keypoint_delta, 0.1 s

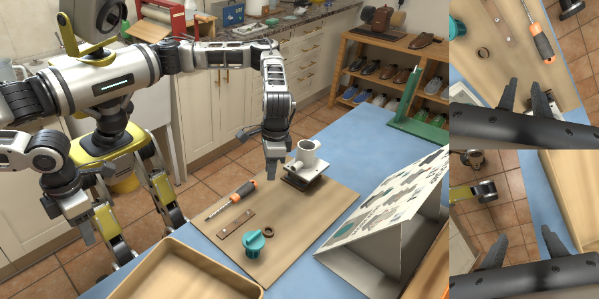R -306 534 438, 0 100 0, 68 0 -73, 59. L 119 567 660, 0 100 0, -1 0 100, 26. Base. Camera 1494, -1 60 80, 100 1 0

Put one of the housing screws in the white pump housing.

R500500500 L462517467511500499489500502 B500500500
